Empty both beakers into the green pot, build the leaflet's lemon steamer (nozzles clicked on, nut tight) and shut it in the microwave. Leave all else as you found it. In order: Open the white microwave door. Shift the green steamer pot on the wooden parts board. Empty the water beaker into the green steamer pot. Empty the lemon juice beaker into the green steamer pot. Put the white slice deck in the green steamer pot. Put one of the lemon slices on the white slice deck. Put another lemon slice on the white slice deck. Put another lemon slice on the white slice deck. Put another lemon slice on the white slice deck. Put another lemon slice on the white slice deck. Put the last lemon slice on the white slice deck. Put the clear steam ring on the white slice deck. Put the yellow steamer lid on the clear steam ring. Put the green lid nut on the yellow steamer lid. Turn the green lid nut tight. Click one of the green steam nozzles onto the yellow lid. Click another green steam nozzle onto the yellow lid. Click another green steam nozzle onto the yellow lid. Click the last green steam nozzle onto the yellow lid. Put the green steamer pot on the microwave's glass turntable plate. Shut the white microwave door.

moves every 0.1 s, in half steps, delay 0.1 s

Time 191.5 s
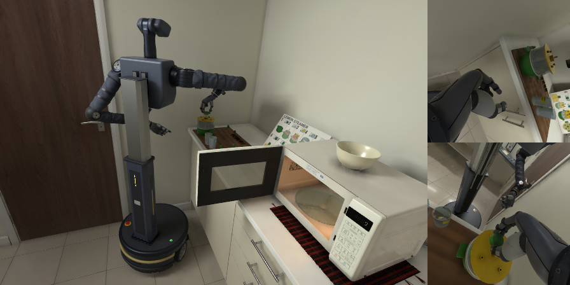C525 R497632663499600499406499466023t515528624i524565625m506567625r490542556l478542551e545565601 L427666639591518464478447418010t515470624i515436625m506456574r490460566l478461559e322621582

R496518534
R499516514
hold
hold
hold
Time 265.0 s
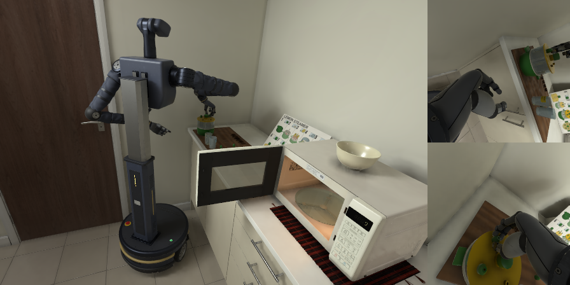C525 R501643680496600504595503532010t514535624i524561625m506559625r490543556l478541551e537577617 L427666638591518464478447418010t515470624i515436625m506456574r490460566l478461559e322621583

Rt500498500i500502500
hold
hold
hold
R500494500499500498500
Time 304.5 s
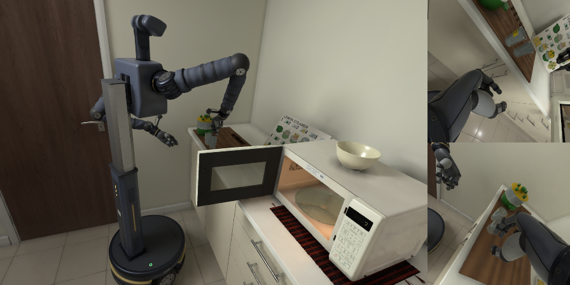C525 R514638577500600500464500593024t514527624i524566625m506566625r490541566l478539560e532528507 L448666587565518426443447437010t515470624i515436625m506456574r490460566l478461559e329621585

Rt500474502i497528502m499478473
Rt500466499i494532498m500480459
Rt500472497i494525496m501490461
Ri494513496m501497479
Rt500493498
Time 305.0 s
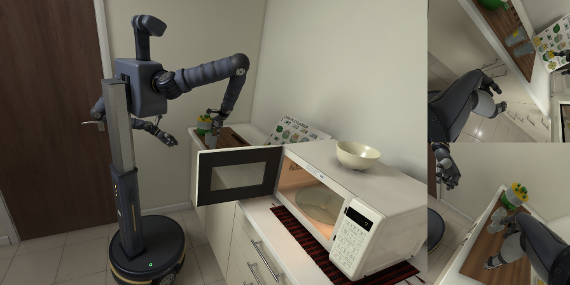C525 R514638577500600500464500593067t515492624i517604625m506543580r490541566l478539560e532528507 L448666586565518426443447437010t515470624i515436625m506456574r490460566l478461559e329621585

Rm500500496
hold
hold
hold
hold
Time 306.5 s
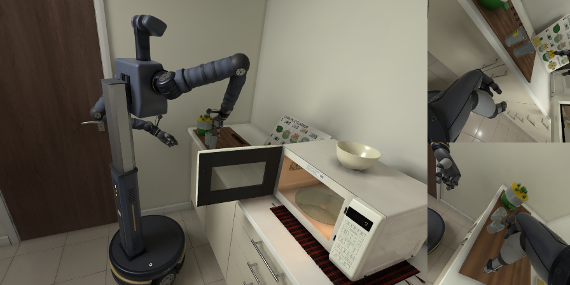C525 R514638577500600500464500593071t515488623i515604624m506543574r490541566l478539560e532528507 L448666587565518426443447437010t515470624i515436625m506456574r490460566l478461559e329621585

hold
hold
hold
hold
hold
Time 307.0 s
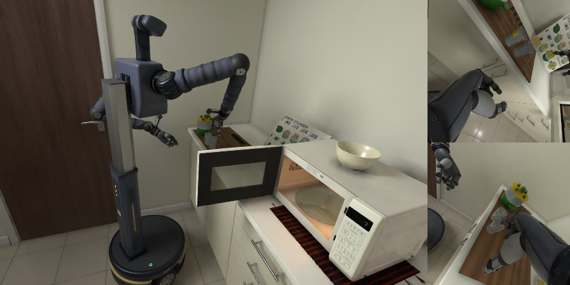C525 R514638577500600500464500593071t515488623i515604624m506543574r490541566l478539560e532528507 L448666587565518426443447437010t515470624i515436625m506456574r490460566l478461559e329621585

hold
hold
hold
L494494510492496498500
L488486524480490497500
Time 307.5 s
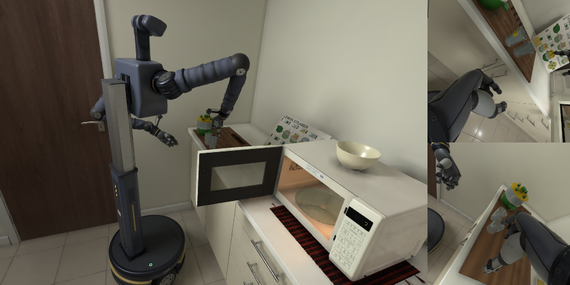C525 R514638577500600500464500593071t515488623i515604624m506543574r490541566l478539560e532528507 L448665587565518426443446437010t515470624i515436625m506456574r490460566l478461559e329621585

L482480543466482496500
L480474560453474493500
L485476574447470494500
L493480581446470497500
L501484588449470502500
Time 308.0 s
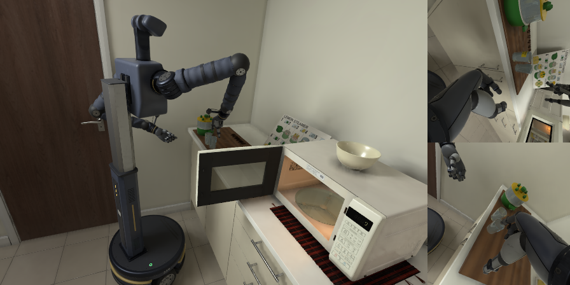C525 R514638577500600500464500593071t515488623i515604624m506543574r490541566l478539560e532528507 L444659602580489441453427451010t515470624i515436625m506456574r490460566l478461559e325618590

L508488591452468507500
L515492596457468514500e507510539
L519496599464468517500
L525498598472468520500
L528502596478466523500
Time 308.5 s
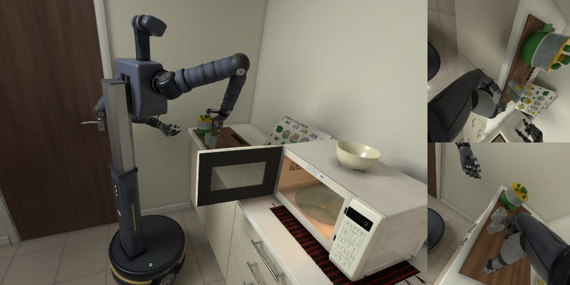C525 R514638577500600500464500593071t515488623i515604624m506543574r490541566l478539560e532528507 L448656629594481473474408473010t515470624i515436625m506456574r490460566l478461559e327621599

L532504594484464525500
L533506591488464524500
L536510589494464526500
L539514590498464526500e600544501
L543518590501466522500e585532532
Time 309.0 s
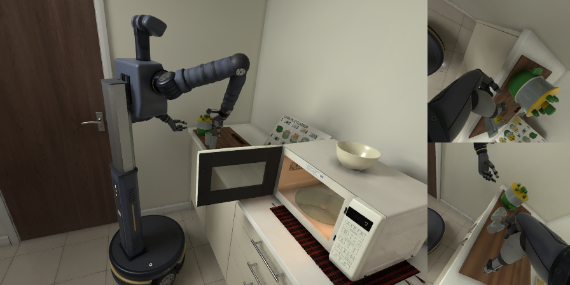C525 R514638577500600500464500593071t515488623i515604624m506543574r490541566l478539560e532528507 L458658656600502506503402479010t515470624i515436625m506456574r490460566l478461559e346633597

L545520589506466520500e584524539
L547522584508466519500e597522521
L545520576508468516500e604518508
L536516555507476512500
L525512534504486507500
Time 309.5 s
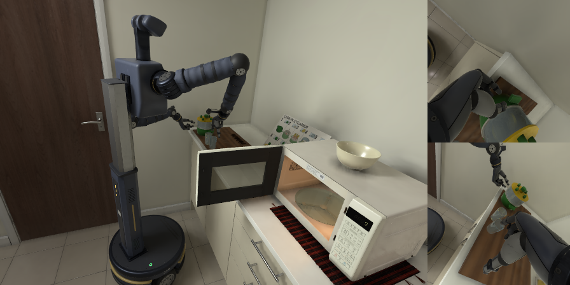C525 R514638577500600500464500593071t515488623i515604624m506543574r490541566l478539560e532528507 L471665681591517537526406478010t515470624i515436625m506456574r490460566l478461559e375640603

L511506517502492504500
L501502506
hold
hold
hold
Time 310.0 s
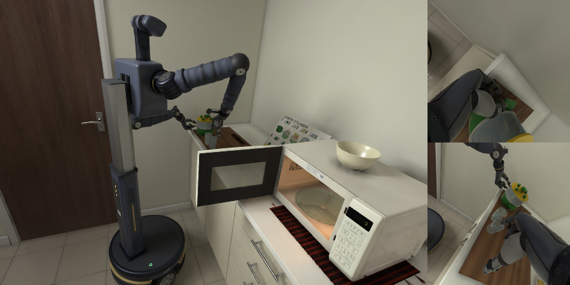C525 R514638577500600500464500593071t515488623i515604624m506543574r490541566l478539560e532528507 L472666683590518541528407478010t515470624i515436625m506456574r490460566l478461559e379640603

hold
hold
hold
hold
hold
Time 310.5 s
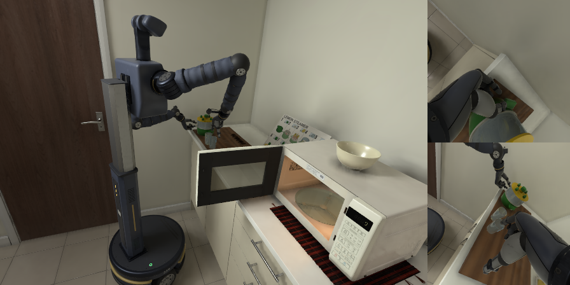C525 R514638577500600500464500593071t515488623i515604624m506543574r490541566l478539560e532528507 L472666683590518541528407478010t515470624i515436625m506456574r490460566l478461559e379640603

hold
hold
hold
hold
hold
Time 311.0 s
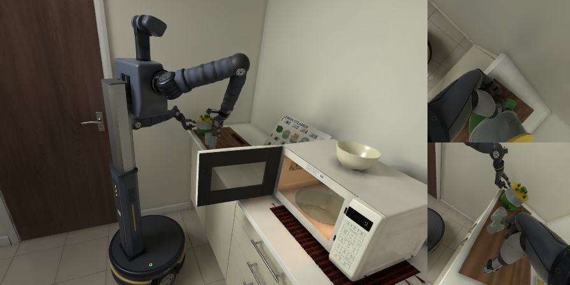C525 R514638577500600500464500593071t515488623i515604624m506543574r490541566l478539560e532528507 L472666683590518541528407478010t515470624i515436625m506456574r490460566l478461559e379640603

hold
hold
hold
hold
hold
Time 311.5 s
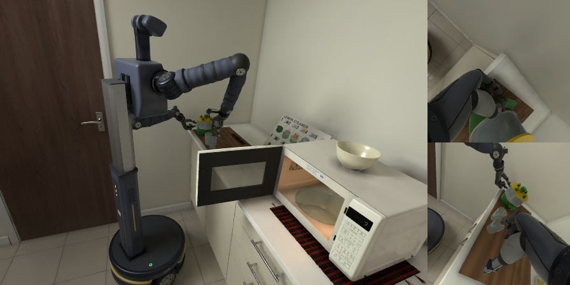C525 R514638577500600500464500593071t515488623i515604624m506543574r490541566l478539560e532528507 L472666683590518541528407478010t515470624i515436625m506456574r490460566l478461559e379640603

hold
hold
hold
hold
hold
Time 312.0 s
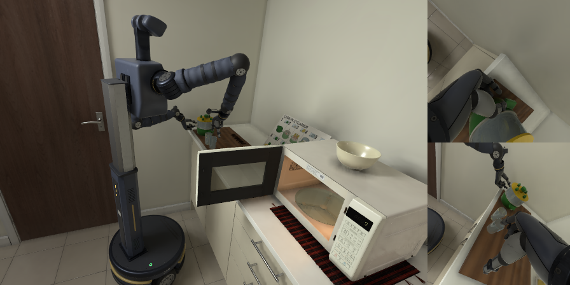C525 R514638577500600500464500593071t515488623i515604624m506543574r490541566l478539560e532528507 L472666683590518541528407478010t515470624i515436625m506456574r490460566l478461559e379640603

hold
hold
hold
R504498498
R511496494503502496500
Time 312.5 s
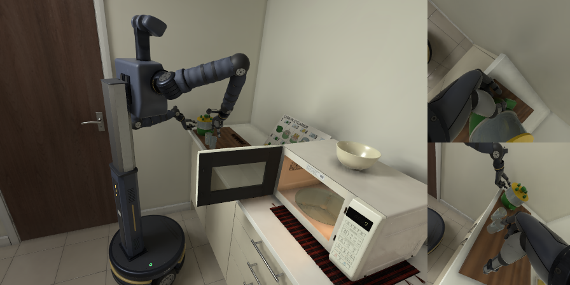C525 R514638577500600500464500593071t515488623i515604624m506543574r490541566l478539560e532528507 L472666683590518541528407478010t515470624i515436625m506456574r490460566l478461559e379640603

R521492489503504494500
R532486483504504491500
R542482480507504487500
R547480473509506484500
R551476468510508481500
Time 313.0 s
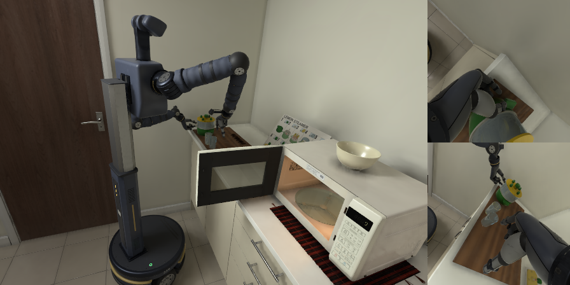C525 R524634572510599506468498595071t515488623i515604624m506543574r490541566l478539560e529526496 L472666683590518541528407478010t515470624i515436625m506456574r490460566l478461559e379640603

R552474466510508481500
R550476462510508481500
R547478461511510478500
R541480462512510480500
R533482464512508480500e469524426
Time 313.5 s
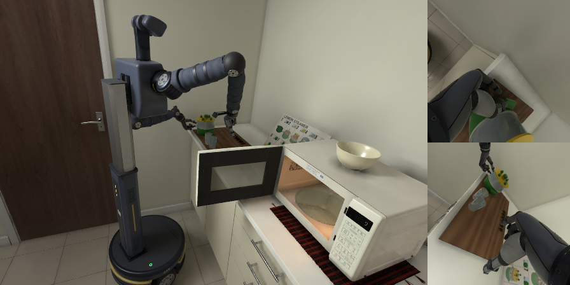C525 R537628563528595514475494597071t515488623i515604624m506543574r490541566l478539560e524526481 L472666683590518540528407478010t515470624i515436625m506456574r490460566l478461559e379640603

R524488469513506482500e469538426
R516492475513506482500e469550426
R505498488513502482500e473560437
R492502502512498484500e478566450
R483506516513496486500e484572461
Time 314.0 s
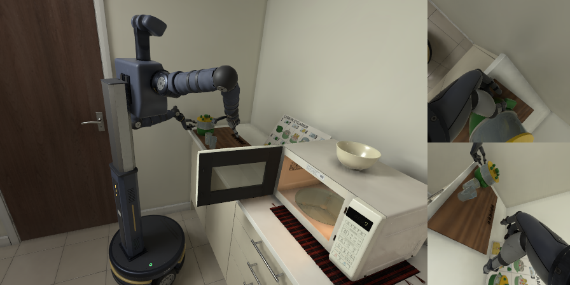C525 R541626558543587524478485596071t515488623i515604624m506543574r490541566l478539560e516537462 L472666683590518540528407478010t515470624i515436625m506456574r490460566l478461559e379640603

R475506529511492487500e490576473
R467504540511490487500e495582487
R461502550512486489500
R454498558512482489500
R451496560510480488500e510568515
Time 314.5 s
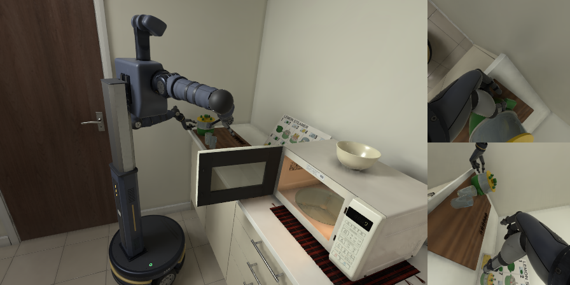C525 R533626568549578538466477591071t515488623i515604624m506543574r490541566l478539560e514558456 L472666683590518541528407478010t515470624i515436625m506456574r490460566l478461559e379640603

R447490562510478488500
R445486563510476488500
R446488556508476489500
R449484550506478490500
R455484542506480490500
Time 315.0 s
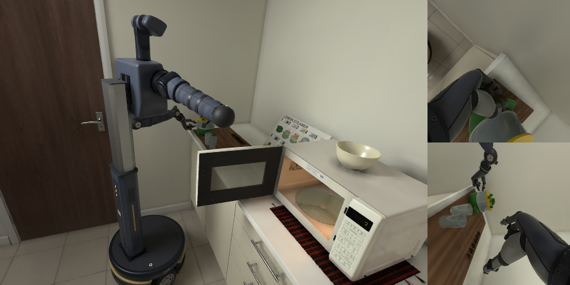C525 R518623587547569555444476579071t515488623i515604624m506543574r490541566l478539560e518577465 L472666683590518541528407478010t515470624i515436625m506456574r490460566l478461559e379640603

R460486535506482490500
R465490528504484491500
R475492520503488494500
R484494513503492496500
R492496506
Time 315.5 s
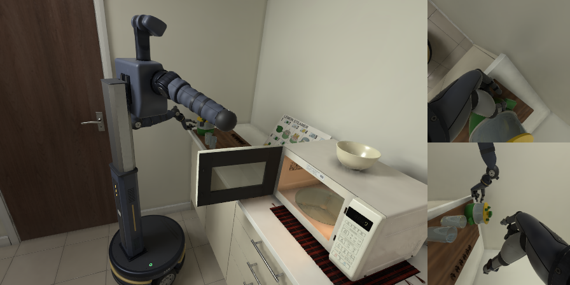C525 R510620594545563563433477570071t515488623i515604624m506543574r490541566l478539560e521581470 L472666683590518541528407478010t515470624i515436625m506456574r490460566l478461559e379640603

hold
hold
hold
hold
hold
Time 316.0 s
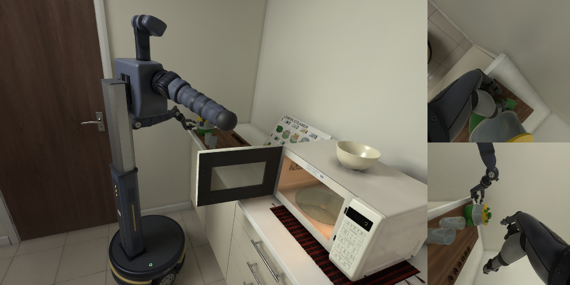C525 R509620594544563563432477570071t515488623i515604624m506543574r490541566l478539560e521581471 L472666683590518541528407478010t515470624i515436625m506456574r490460566l478461559e379640603

R499502498
hold
hold
hold
hold
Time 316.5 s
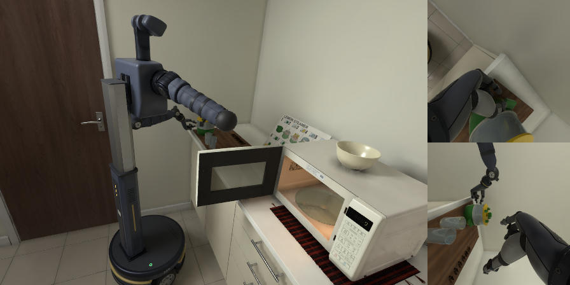C525 R509620594544563563432477570071t515488623i515604624m506543574r490541566l478539560e521581470 L472666683590518541528407478010t515470624i515436625m506456574r490460566l478461559e379640603

R501500502499500498500
R503504505498500492500
R505512509496498484500
R509518513496496475500
R513522520493494465500
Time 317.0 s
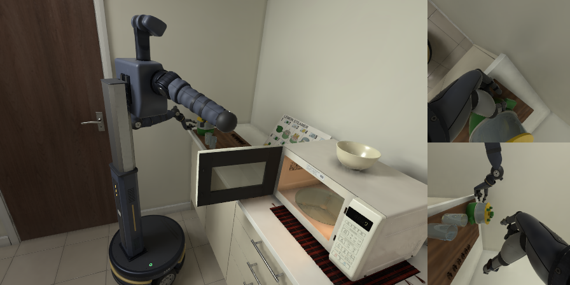C525 R511622596550559563429487569071t515488623i515604624m506543574r490541566l478539560e521584473 L472666683590518541528407478010t515470624i515436625m506456574r490460566l478461559e379640603

R516526526491494457500e503540535
R519528531489492449500e498552539
R520528533485490442500e495556546
R519528535483490439500e491560552
R515524537480490436500e485564558
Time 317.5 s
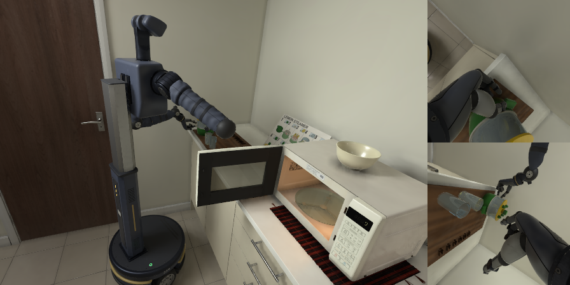C525 R516628603568540562427526563071t515488623i515604624m506543574r490541566l478539560e522594482 L472666683590518541528407478010t515470624i515436625m506456574r490460566l478461559e379640603

R511522537476490434500e479566563
R508518536471490432500e471566565
R503514535467490434500e466566568
R497512533464490437500e460562569
R493510529460490442500e455560569
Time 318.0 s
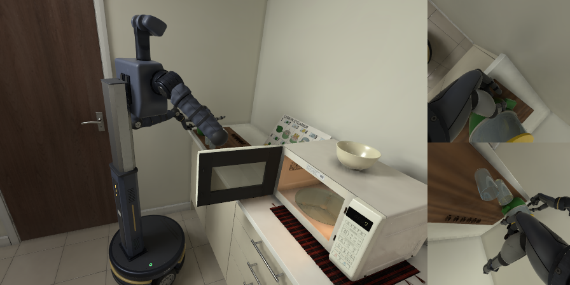C525 R519632614577509563459582539071t515488623i515604624m506543574r490541566l478539560e513615502 L472666683590518541528407478010t515470624i515436625m506456574r490460566l478461559e379640603

R486506525456492447500e450556567
R481502519455492454500e447548567
R477502517456492460500e446540560
R474502511457492466500e448534555
R474500507458494472500e450528551
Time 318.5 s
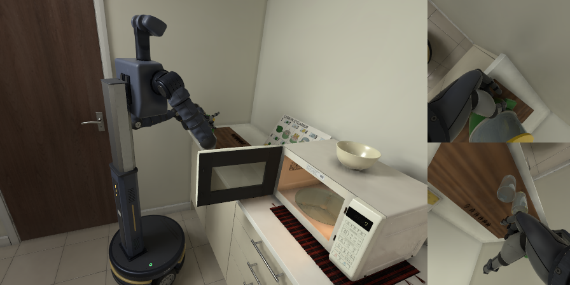C525 R515633619574504567493600502071t515488623i515604624m506543574r490541566l478539560e502625516 L472666683590518541528407478010t515470624i515436625m506456574r490460566l478461559e379640603

R475500504461494478500e452524546
R475500504466494484500e458518540
R479500502472496490500e465512532
R483498502480498492500e472508524
R488500499486498494500e482506517
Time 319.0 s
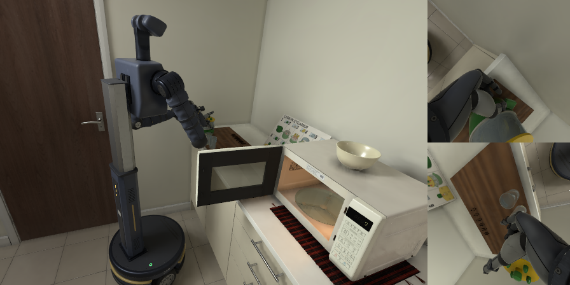C525 R508634620572514568510595471071t515488623i515604624m506543574r490541566l478539560e491631527 L472666683590518541528407478010t515470624i515436625m506456574r490460566l478461559e379640603

Re491504509
hold
R500498500
R500498500500500500500
hold
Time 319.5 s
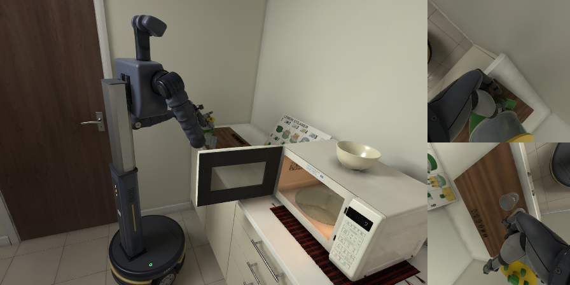C525 R507634620572516568512593466071t515488623i515604624m506543574r490541566l478539560e488632529 L472666683590518541528407478010t515470624i515436625m506456574r490460566l478461559e379640603

hold
hold
hold
hold
hold
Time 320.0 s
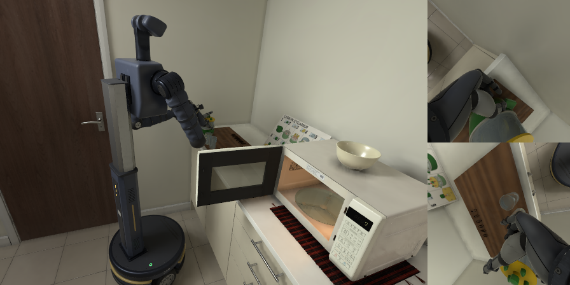C525 R507634620572516568512593466071t515488623i515604624m506543574r490541566l478539560e489632530 L472666683590518541528407478010t515470624i515436625m506456574r490460566l478461559e379640603

hold
hold
hold
hold
hold
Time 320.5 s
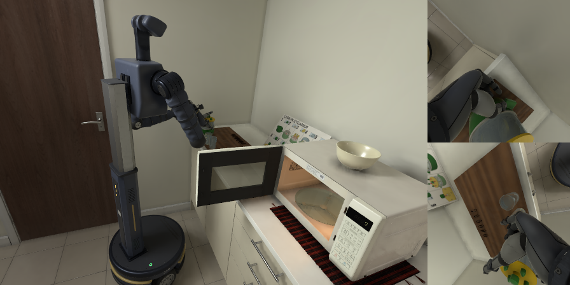C525 R507634620572516568512593466071t515488623i515604624m506543574r490541566l478539560e489632530 L472666683590518541528407478010t515470624i515436625m506456574r490460566l478461559e379640603

hold
hold
hold
hold
hold
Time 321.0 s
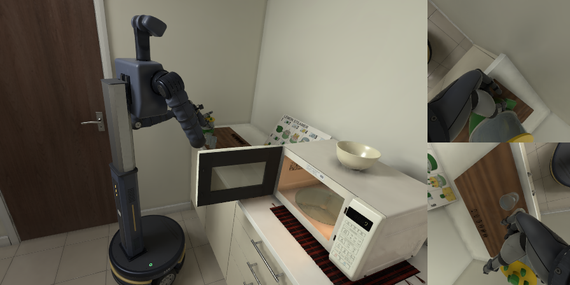C525 R507634620572516568512593466071t515488623i515604624m506543574r490541566l478539560e489632530 L472666683590518541528407478010t515470624i515436625m506456574r490460566l478461559e379640603

hold
hold
hold
hold
R492504502500498500500t500505501i500498500
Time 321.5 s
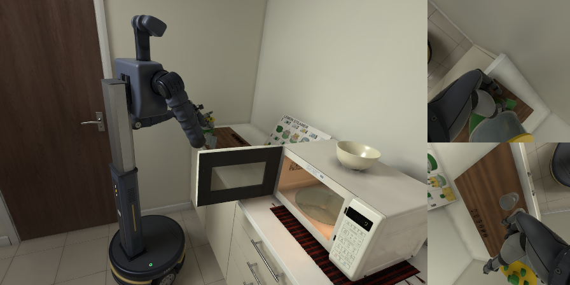C525 R507634620572516568512593466071t515488623i515604624m506543574r490541566l478539560e489632530 L472666683590518541528407478010t515470624i515436625m506456574r490460566l478461559e379640603

R486508503499496498500t500515501i500490501
R475516504498494496500t500516501i500488501
R467522506497492495500t500513501i500491500
R462524509497490495500t500512500i500491499
R460526510497488495500t500513500i500490500
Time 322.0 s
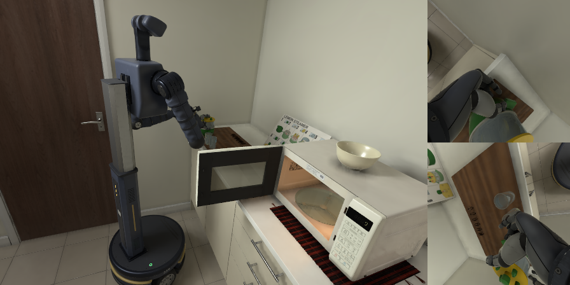C525 R501637622568515571516592465047t515505625i515591626m506543574r490541566l478539560e487632529 L472666683590518541528407478010t515470624i515436625m506456574r490460566l478461559e379640603

R461528512496486493500t500512500i500489500
R464530513496486493500t500511500i500488500
R466532513496486493500t500509500i500489500
R469534514496488493500t500508500i500487500
R470534516497488495500t500509500i500492500
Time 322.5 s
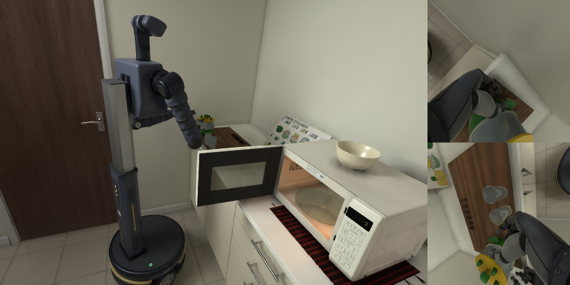C525 R491646625560513579527590465022t515522625i515573626m506543574r490541566l478539560e484633529 L472666683590518541528407478010t515470624i515436625m506456574r490460566l478461559e379640603

R474534519497490495500t500503500i500494500
R478536523498492496500t500504500i500496500
R484538525t500504499i500493499l500500499
R492538527501502502500t500502500i500498500l501500500
R500536530502506504500
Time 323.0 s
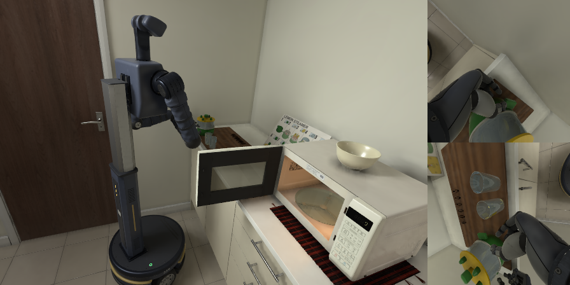C525 R485655632555512582532588466009t515529624i515563625m506543574r490541566l478539560e481634532 L472666683590518541528407478010t515470624i515436625m506456574r490460566l478461559e379640603

R512534532504512507500i500502500
R522530529503516510500
R528524528503518510500
R534518525504518512500
R538514520506516511500e503488528
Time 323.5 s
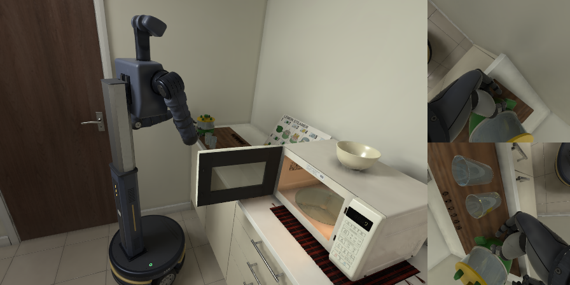C525 R490664639565514574521591465010t515529625i515564625m506543574r490541566l479539560e477633540 L472666683590518541528407478010t515470624i515436625m506456574r490460566l478461559e379640603

R538510516504514507500e519482526
R530506514501510506500e521484523
R518502508500506504500e516488517
R509500504
hold
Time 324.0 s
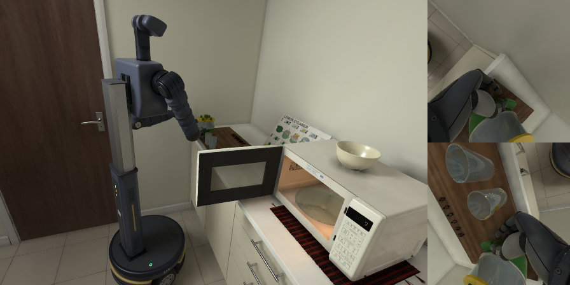C525 R498666643572516568512593466010t515529625i515564625m506543574r490541566l479539560e480629547 L472666683590518541528407478010t515470624i515436625m506456574r490460566l478461559e379640603

hold
hold
R504500503 L504500503
R506502506e512492510 L509502504
R511502512e517486516 L516504505
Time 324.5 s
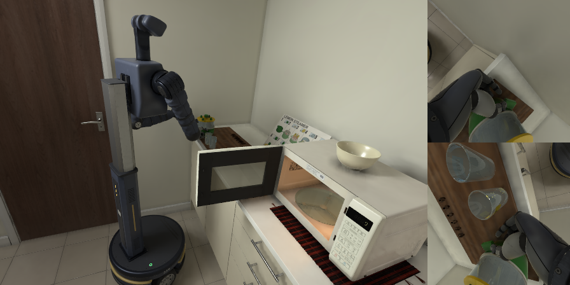C525 R499666643572516568512593465010t515529625i515564625m506543574r490541566l479539560e480629547 L473666683590518541528407478010t515470624i515436625m506456574r490460566l478461559e379640603

R516504517e517484518 L523504508
R518504520501502502500e513484520 L524504510
R518504520e513484520 L524504510
R517502518500500500500e512484518 L523502508
R516502514e511484517 L522500507
